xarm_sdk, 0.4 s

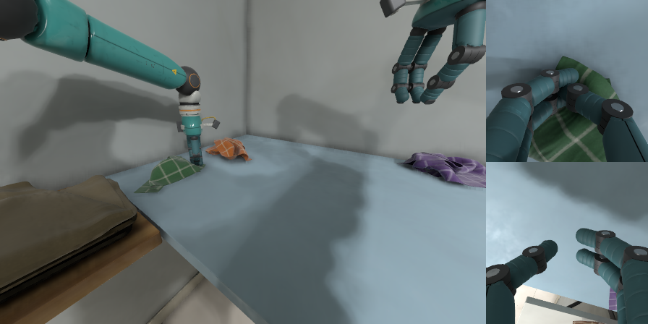R 512 -209 179, 0 -1 -100, 100 -2 0, 18, tips 0 -18 145, 12 17 147, -12 17 147. L 646 248 -24, 0 -1 -100, -87 -49 0, 0, tips 0 -4 143, 12 3 145, -12 2 144. Base. Head 10 22. Camera 193 16 173, 91 16 -38, 17 -98 0
right.set_servo_cartesian([511.6, -209.1, 179.0, 179.9, 0.6, 89.0])
right.set_gripper_position(120)
right.move_thumb(0.0, -18.1, 145.4)
right.move_index(11.5, 16.8, 146.9)
right.move_middle(-11.5, 16.8, 146.7)
left.set_servo_cartesian([645.9, 247.5, -23.9, 180.0, -0.5, -60.7])
left.set_gripper_position(0)
left.move_thumb(0.0, -4.0, 142.6)
left.move_index(11.5, 2.6, 144.7)
left.move_middle(-11.5, 1.8, 143.7)
base.move(0.0, 0.0, 0.0)
head.move(10.0, 22.0)

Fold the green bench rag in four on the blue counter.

right.set_servo_cartesian([511.7, -209.1, 178.8, 179.9, 0.6, 89.0])
right.move_thumb(0.0, -18.7, 145.5)
right.move_index(11.5, 16.5, 147.0)
right.move_middle(-11.5, 16.9, 147.0)
left.set_servo_cartesian([645.5, 247.4, -9.4, 180.0, -0.6, -60.7])
left.set_gripper_position(4)
left.move_thumb(0.0, -25.8, 127.0)
left.move_index(11.5, 20.6, 133.7)
left.move_middle(-11.5, 18.2, 134.0)
base.move(-0.2, -0.1, 0.0)
